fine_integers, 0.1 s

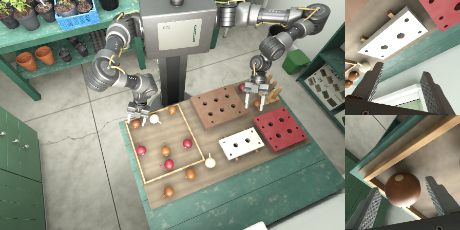R 424 -287 44, 27 -30 -91, 28 93 -23, 69. L 514 307 196, 69 -15 -71, 55 75 37, 58. Base. Camera 963 -170 1068, -47 8 -88, 16 99 0
42431,-28743,4352,3447,27811,-3904,6904,51447,30725,19582,8923,21976,1704,5760,0,0,0

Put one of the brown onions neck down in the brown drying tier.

42482,-28839,3906,3528,27759,-3918,6904,51438,30747,19576,8921,21975,1703,5760,5,0,0
